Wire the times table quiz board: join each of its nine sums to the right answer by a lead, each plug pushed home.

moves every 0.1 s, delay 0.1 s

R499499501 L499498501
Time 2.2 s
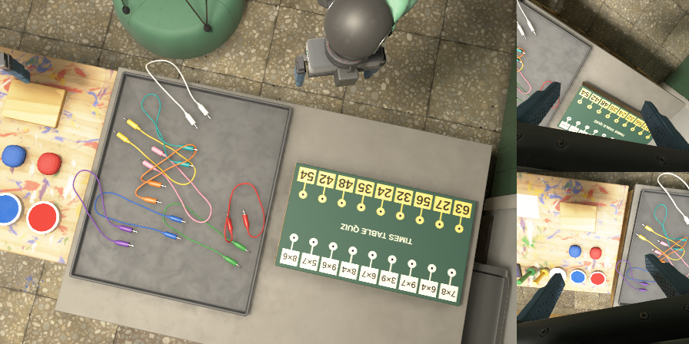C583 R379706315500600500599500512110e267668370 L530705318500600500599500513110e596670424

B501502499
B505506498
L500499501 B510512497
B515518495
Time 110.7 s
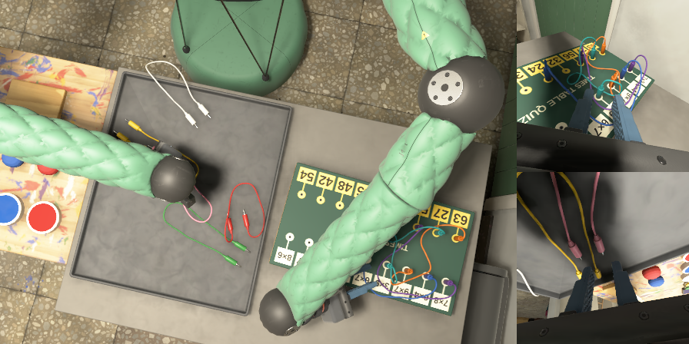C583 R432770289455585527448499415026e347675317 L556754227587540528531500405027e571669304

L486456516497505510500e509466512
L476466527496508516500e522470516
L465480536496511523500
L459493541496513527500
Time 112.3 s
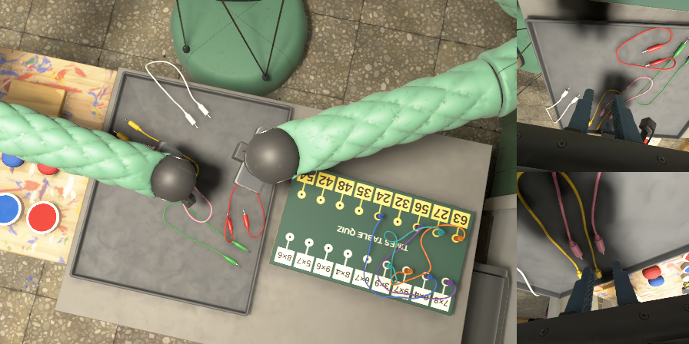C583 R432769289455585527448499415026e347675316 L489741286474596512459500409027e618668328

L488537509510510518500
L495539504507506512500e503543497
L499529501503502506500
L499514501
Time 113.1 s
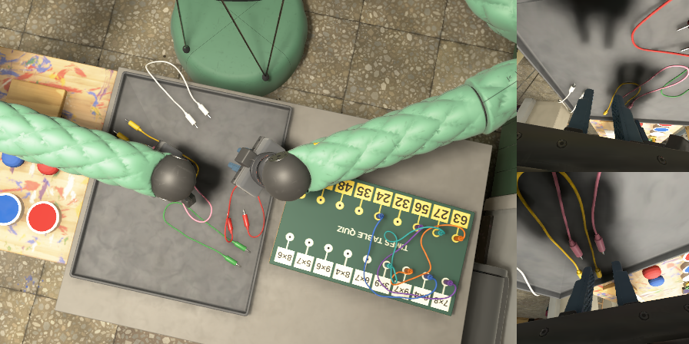C583 R432769289455585527448499415026e347675317 L485758289455585527448500415027e623690327

R499501500501499500491
R498504500
R499512500501499500500
R499519501
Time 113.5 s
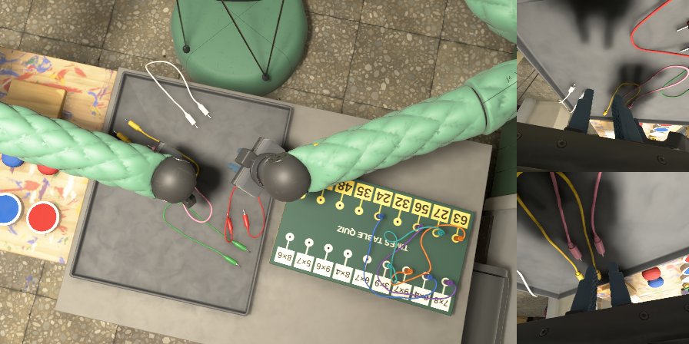C583 R432771288454585527449500414017e348676316 L485758289455585527448500415027e622690327

R499523501
R499522501e506515494
R500516501e508509494
R500507501e505507496
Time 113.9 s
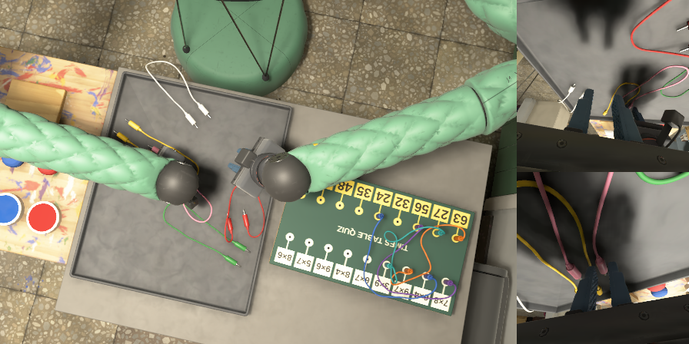C583 R432780289454584528449501414017e349681315 L485758289455585527448500415027e622690327

Re504506497
R500501501499500500484
L500499501
hold
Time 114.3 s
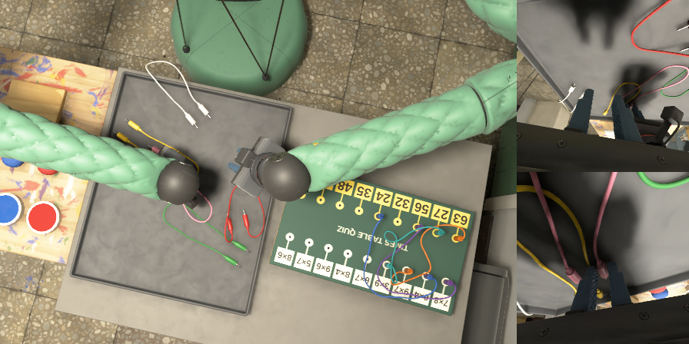C583 R432781289454584527449500414011e350681314 L485758289455585527448500415027e622690327

hold
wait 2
R500496500
R500490501500500500500
R500478501
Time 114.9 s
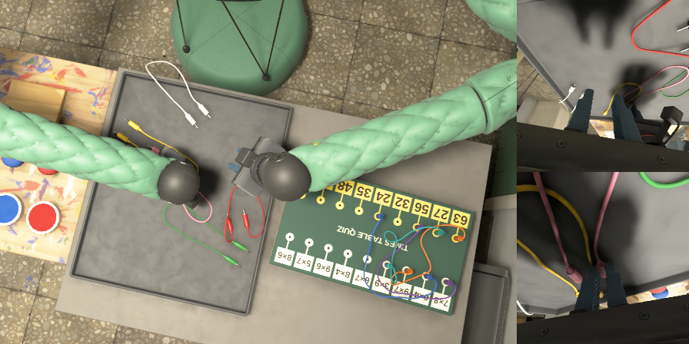C583 R432781289454584528449500414010e350681314 L485758289455585527448500415027e622690327

R499468501499499498500
R498468501496497493500
R496477502493496488500
R494485501490493481500
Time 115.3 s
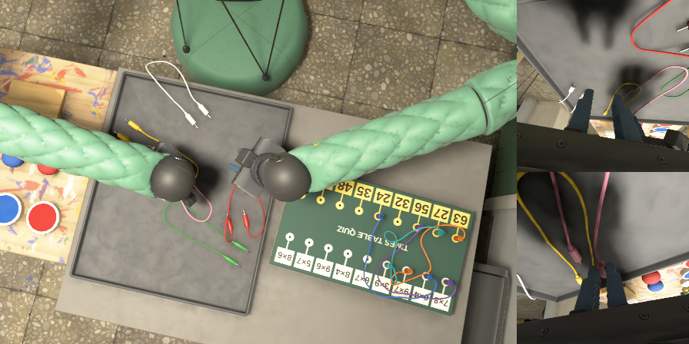C583 R432771289457587525451500413010e345676318 L485758289455585527448500415027e623690327

R492492501488491476500e449508537 L497499501
R490495501487489472500e444516545 L489499502
R491496501488489470500e442523551 L480499504
R490496501489489469500e445529555 L465499507
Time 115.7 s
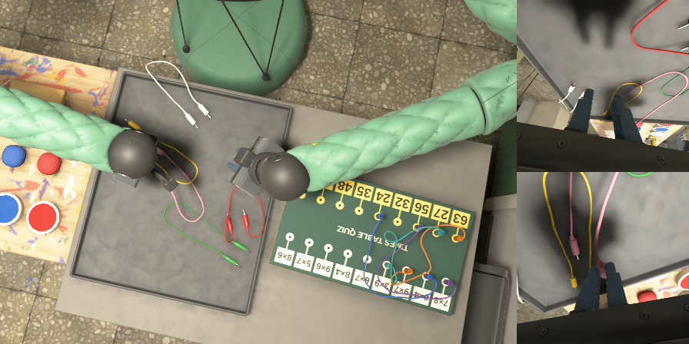C583 R429766289485599506462500407010e325678333 L483758289455585527448500415027e621690326

R490496501490489469500e451531556 L452499510
R489497501491489468500e455532558 L443498511
R489497501493489468500e463531554 L439498512
R491497501494490470500 L440498512
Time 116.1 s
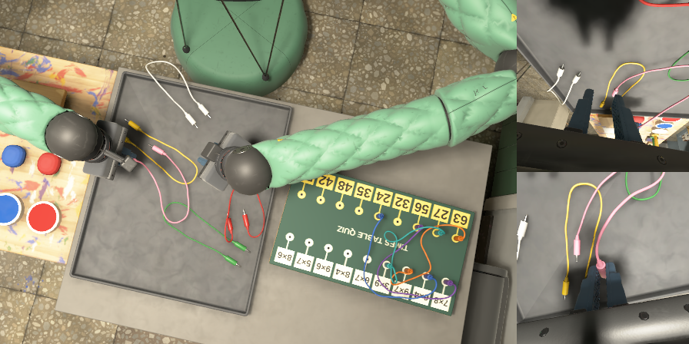C583 R425765289529596494478501402010e303689357 L465758292455585527448500415027e608689317

R493498500496492475500 L445500512500500501500
R495498499497494482500 L456503509
R498498500498497490500 L469508506
R500498501499499496500 L484517504
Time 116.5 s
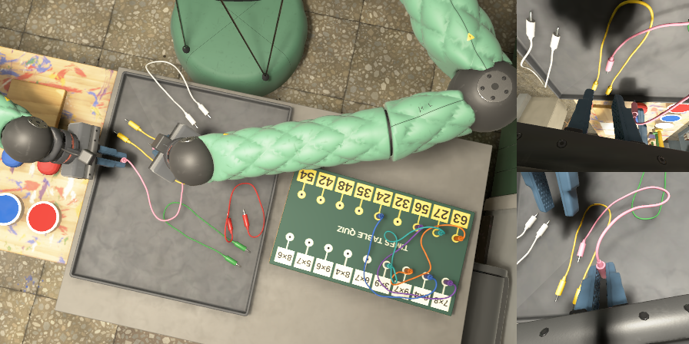C583 R421765289561579494490501400010e294698372 L442759296455585528448500415027e588688307

R501499501 L494523503
L500520501
R501499501 L501512501
L501505501
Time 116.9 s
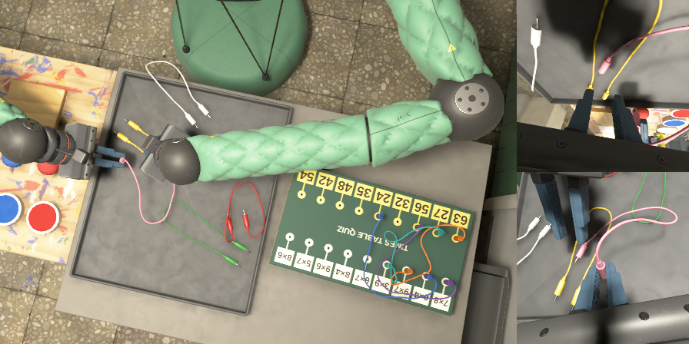C583 R421765288564577494491500400011e293699374 L437767297455585528448500415027e583693305

hold
hold
hold
L501499501
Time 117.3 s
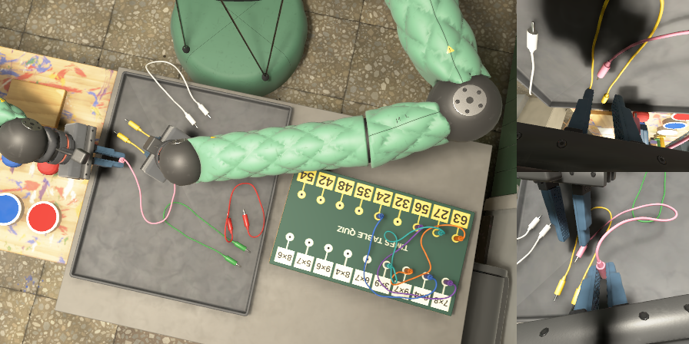C583 R421765289564577494491500400011e293699374 L437769297455585528448500415027e583694304

hold
R503498501 L502499501
hold
L502499501
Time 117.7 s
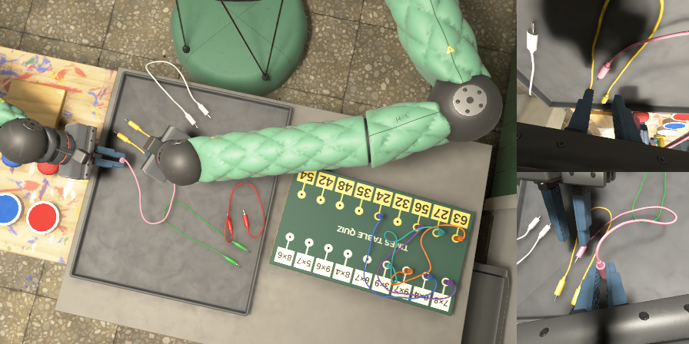C583 R421765289564577494491500400011e293699374 L437769297455585528448500415027e583694305

hold
hold
L501499501500502500490
L501500502500505500500
L501504503500510500500
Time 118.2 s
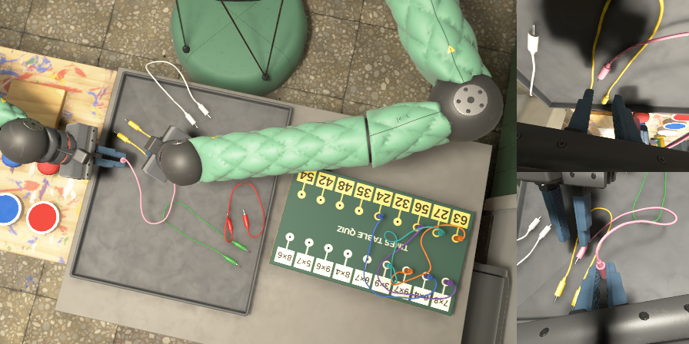C583 R421765289564577494491500400011e293699374 L437769297455585528447500415027e583694305

L501509504500514500500
L500516504500513500500
L501520503500509500500
L501521502500505500500
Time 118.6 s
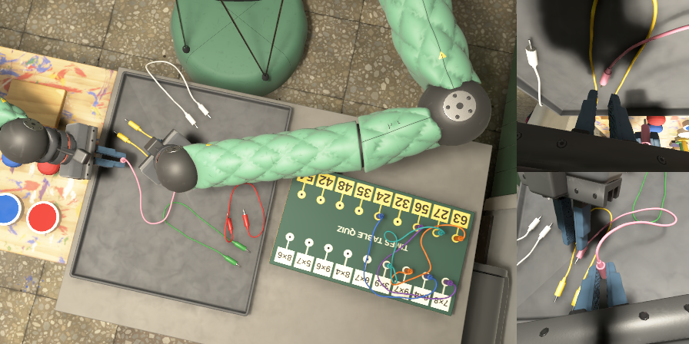C583 R421765289564577494491500400011e293699374 L437773298460585535434500425017e580699303

L501517501
L501512502
L501505501
hold
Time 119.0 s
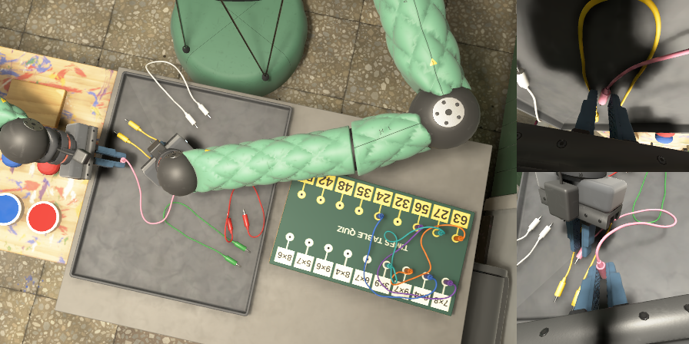C583 R421765289564577494491500400011e293699374 L437781298462585537430500428017e579704303

hold
L501499501500500500484
hold
hold
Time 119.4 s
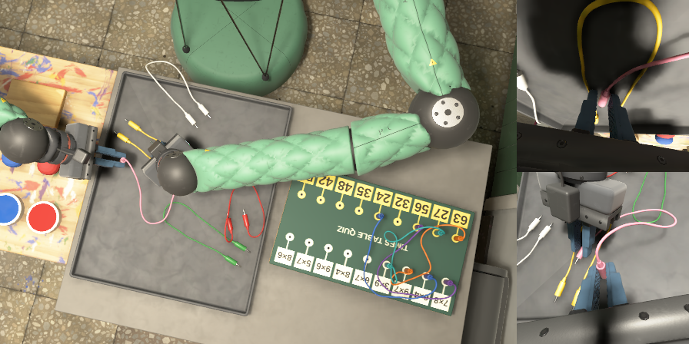C583 R421765289564577494491500400011e293699374 L437781298462585537430500428017e579704303

hold
hold
hold
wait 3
R501495501 L501496501
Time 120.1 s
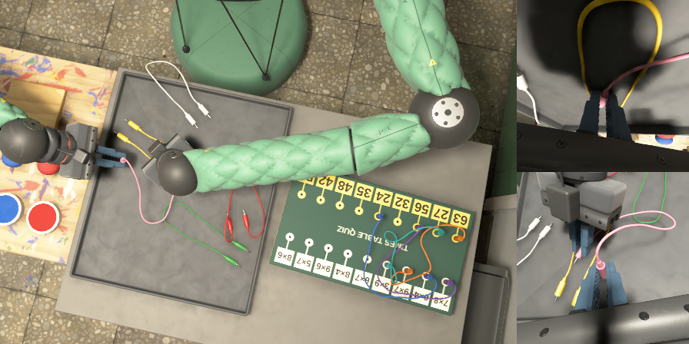C583 R421765289564577494491500400011e293699374 L437781298462585537430500428011e579704303

R501489501 L502490502499500500500
R501476501 L506475505
R501461501e500490498 L513461511
R505449499500499499500e502486495 L527449521499502499500e508488502
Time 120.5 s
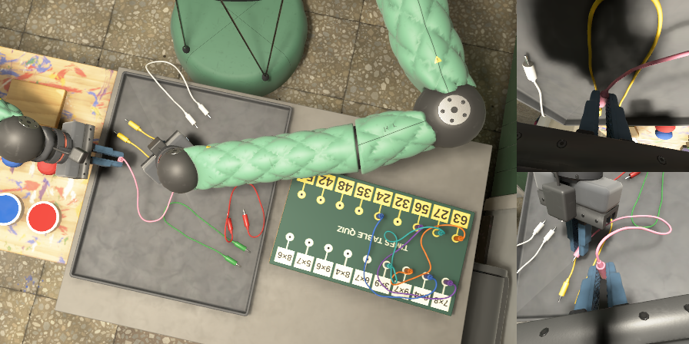C583 R421758288564577494491500400011e293698374 L439775299462585536430500428010e580701304

R511443496e505484489 L541441530497505497500e536462514
R524447489500498498500e512488475 L555438533494509495500
R538454482500498497500e521487460 L561435528491514493500
R550473476500497497500e529492448 L559446516488519490500
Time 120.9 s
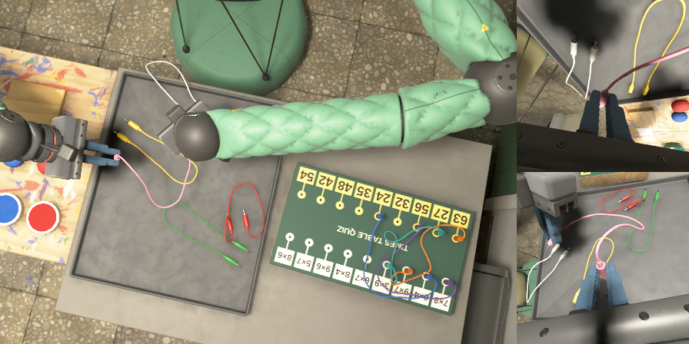C583 R428736285566575496493500400011e294691371 L456751311469589533424498434010e595684310

R556486471500497497500e536496442 L553454501486521489500
R558495471500498496500e538501444 L543469489485520490500
R560498471499498496500e540503446 L538482484484521491500
R558498472499498496500e544504448 L535492482483521493500
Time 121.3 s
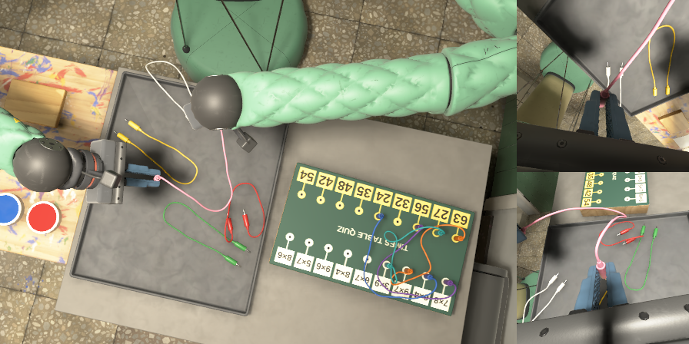C583 R451732274569572499497501400011e308688350 L476735311490597520409499459010e605667319

R560497472499497496500e547504449 L534494481482521494500
R560498474499497496500 L534497480481520496500
R561498475499498496500 L533497480481520497500
R562498475499498496500 L534496477481520499500
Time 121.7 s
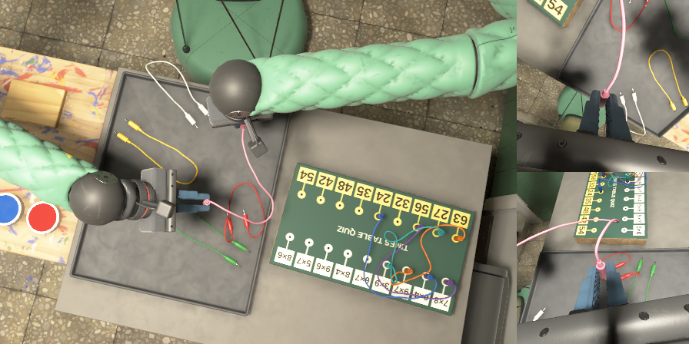C583 R476731262573568502502501400011e326688330 L491734302500600495401499488010e612662325

R561498476499498496500e554512460 L533496477482520500500e534507524
R561499478500497496500e555512464 L533497476482520501500e536511527
R560498479500497496500e556513466 L532497476481520503500e540517532
R560499480499498496500e558516470 L531498475482520504500e543524535
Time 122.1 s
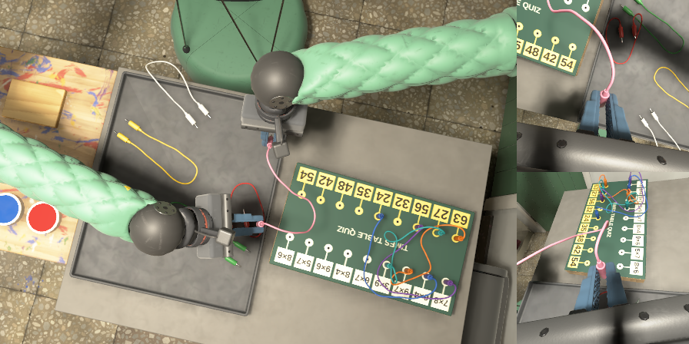C583 R501731252576564505506501400011e347691315 L505733292495595470402500517010e627664336

R560499482499498496500e558517473 L531497473482520506500e542527539
R561499482500498496500e561517475 L531497472483521507500
R561498482500498496500 L531498471483521508500
R559501482500498496500 L530501472484520510500
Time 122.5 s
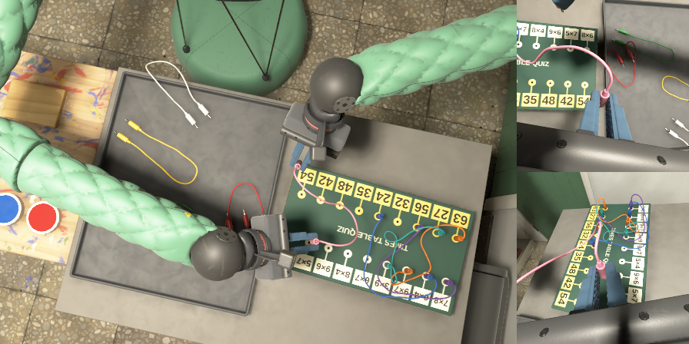C583 R527731244579561508510501401011e371695304 L518732281476584452411500546010e645673354

R557506482500497495500 L529504472484520511500e531529543
R548519485500497496500 L525517477485520512500e523528536
R536531489499498496500 L519530483487520513500e517528528
R521542493500499496500 L512542490489518512500e511529518
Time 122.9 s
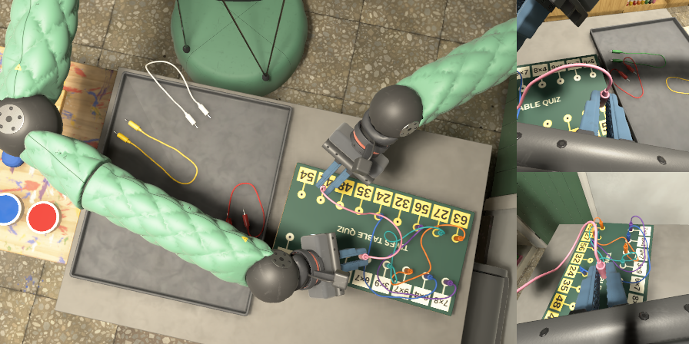C583 R550736238582556513515501401011e395703298 L530737270449567447428501569010e658685372

R507547497500499497500 L505546496491514511500e505525507
R500546500500499498500 L500546500494510508500e500522498
R499541501 L499542501497506505500e497516492
R499530501 L499530501e496512491
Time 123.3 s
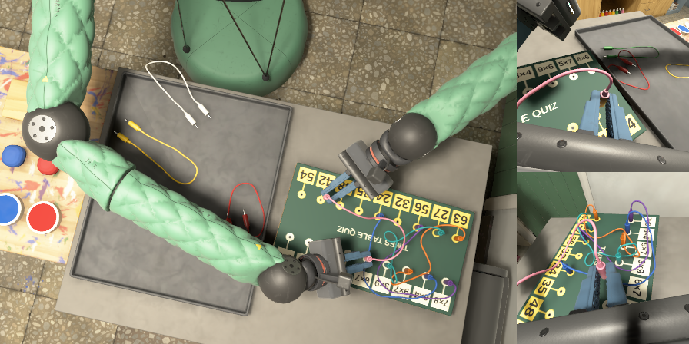C583 R554755236584553514517500401011e402717298 L533757268431554451442500582010e661695378

R499514501 L499514501
R499504502 L498504502
hold
L498499502
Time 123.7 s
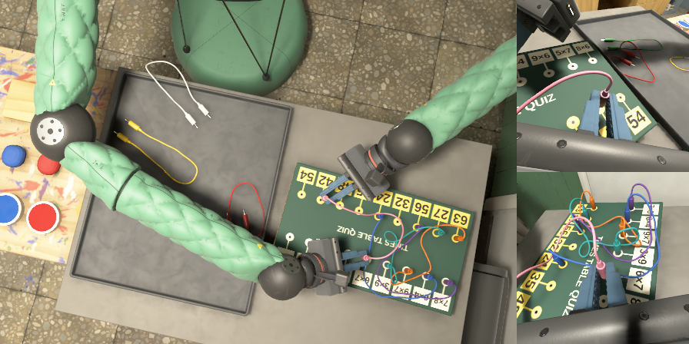C583 R555762236584553514516500401011e403723299 L533763268430553452443500582010e661698377

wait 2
R499498501
R498498501 L497499502
R497497501 L495498502
R497497502 L495498502
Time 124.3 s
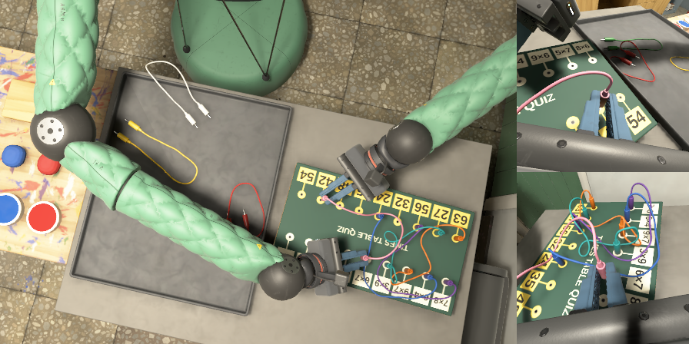C583 R554762236583553514516500401011e403723299 L533763268430553452443500582010e661698377

hold
hold
hold
R499499501
R498500501499500499500
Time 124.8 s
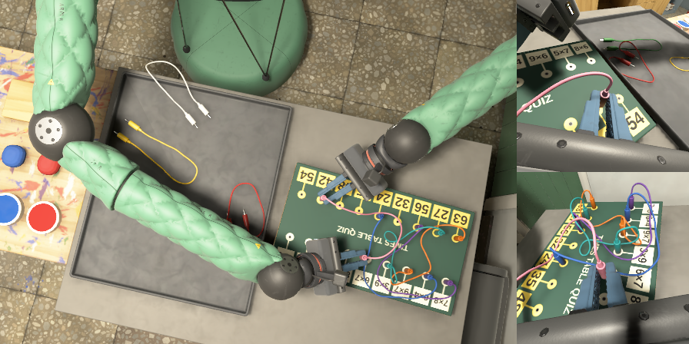C583 R554762236583553514516500401011e402723299 L532763268430553452443500582010e660698376

R498501501
R499503501 L498499502
R500504501 L498500502
R501503500 L499500501
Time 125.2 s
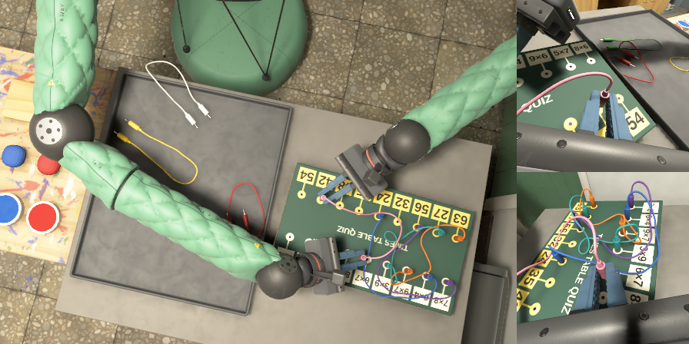C583 R554764236584553514517499401011e402724300 L532763268430553452443500582010e660698376

R503501499 L499500501
R504499499
R505499500 L498500502500500499500
R505498499
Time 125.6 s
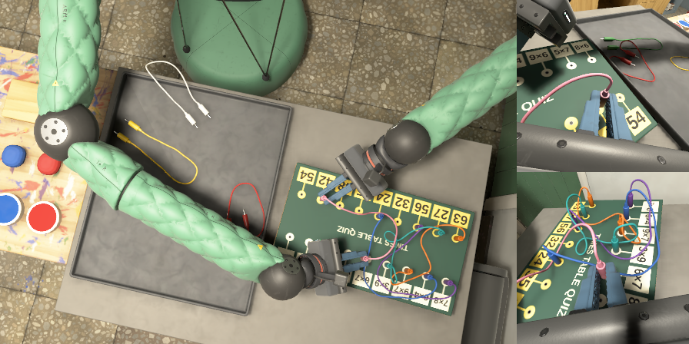C583 R555765236584553514517500401011e404725300 L532764268430553452443500582010e660698376

R505498499 L498499501
R504498499
R503499500
R501499500 L498500502
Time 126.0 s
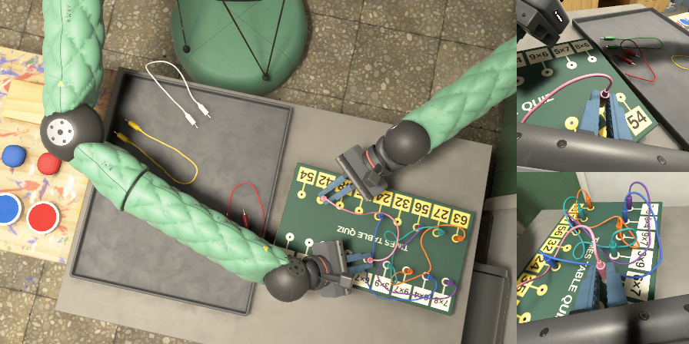C583 R558765235584553514517500401011e407725299 L532764268430553452443500582010e660698376

R500500500 L498502502
R500502501 L498503502
R500504501 L498503501
R499504501 L498504501
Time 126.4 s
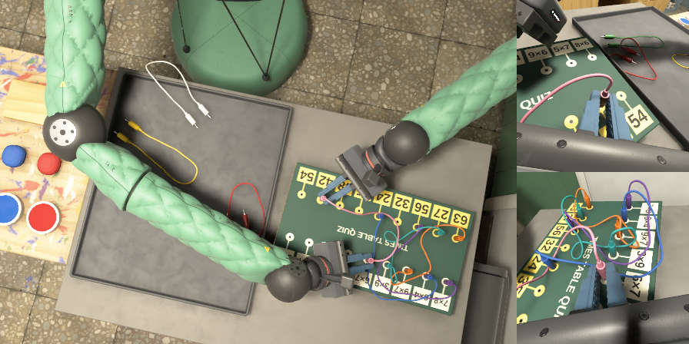C583 R558766235584553514516500401011e408726299 L532765268430553452443500582010e660698376

R498505501 L498505502
R498507501 L499506502
R499507500 L499507502
R498506500 L499507502
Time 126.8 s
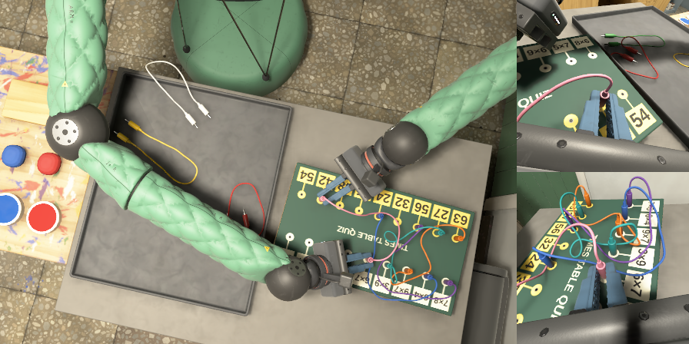C583 R558768235584552514517499401011e408728300 L532767268430553452443500582011e660699375

R498507500 L499507502
R498509500 L499509502
R499509500
R499506500 L499508501
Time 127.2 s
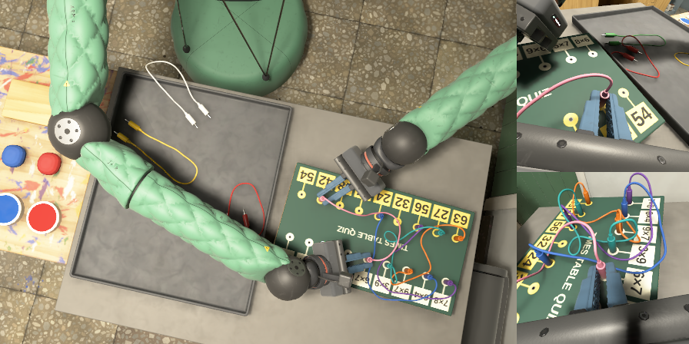C583 R558769235585551514517499401011e409729300 L532769268430551451443501582011e660700375

hold
hold
R499503500500500501500 L498503502500500499500
R499501500500500500500 L498500502
